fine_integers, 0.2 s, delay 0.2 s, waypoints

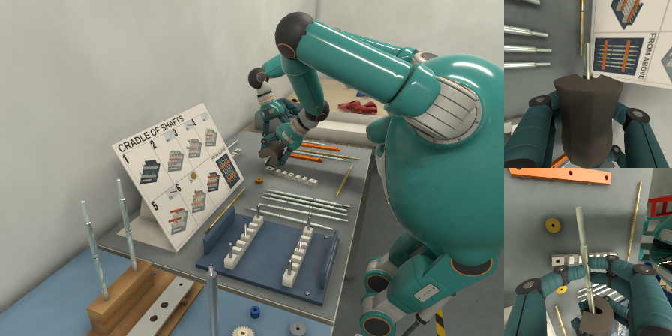R 478 -104 123, -42 3 -91, -91 2 42, 3, tips 0 -11 129, 12 7 130, -12 9 131. L 491 21 105, 64 0 -77, 77 0 64, 13, tips 0 17 146, 12 -14 147, -12 -13 147. Base. Camera 163 975 554, 33 -84 -43, -93 -38 1
47783,-10357,12292,19567,-20182,-4635,251,0,-1141,12865,1152,744,13005,-1151,895,13050,49118,2148,10515,18225,18211,6584,1292,0,1654,14590,1151,-1393,14653,-1151,-1303,14671,0,0,0

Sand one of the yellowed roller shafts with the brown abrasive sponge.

47729,-10220,12411,19014,-19662,-5524,0,0,463,11654,1152,-527,12268,-1152,-825,11716,49278,-701,10812,17627,17622,7343,0,0,1273,14485,1152,-1166,14634,-1151,-1120,14614,-86,-45,3
